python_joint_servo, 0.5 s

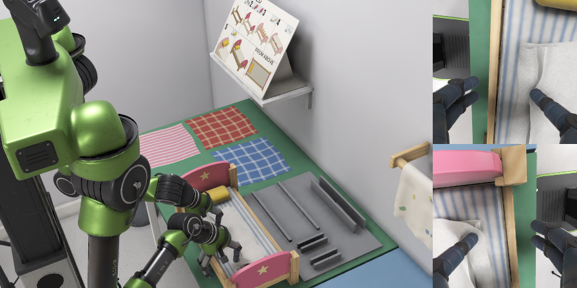R joints -34 -29 127 -28 -61 -140, 333 -111 100, 9 0 -100, -100 1 -9, 71, tips 0 -46 146, 12 43 147, -12 43 147. L joints -47 -19 122 -33 -71 -131, 343 35 107, 9 0 -100, 100 -1 9, 69, tips 0 43 146, 12 -43 146, -12 -43 147. Torso joints 678. Base. Camera 4 -1011 1292, 29 74 -61, 90 -42 -8
right.servo_j([-0.599, -0.505, 2.216, -0.480, -1.070, -2.444])
right.gripper.move(0.071)
right.move_thumb(0.000, -0.046, 0.146)
right.move_index(0.012, 0.043, 0.147)
right.move_middle(-0.012, 0.043, 0.147)
left.servo_j([-0.819, -0.340, 2.129, -0.572, -1.242, -2.295])
left.gripper.move(0.069)
left.move_thumb(0.000, 0.043, 0.146)
left.move_index(0.012, -0.043, 0.146)
left.move_middle(-0.012, -0.043, 0.147)
torso.move(0.678)
base.move(0.000, 0.000, 0.000)

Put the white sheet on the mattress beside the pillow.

right.servo_j([-0.610, -0.517, 2.220, -0.486, -1.072, -2.431])
right.gripper.move(0.067)
right.move_thumb(0.000, -0.041, 0.146)
left.servo_j([-0.819, -0.340, 2.129, -0.571, -1.243, -2.295])
left.gripper.move(0.070)
left.move_thumb(0.000, 0.044, 0.146)
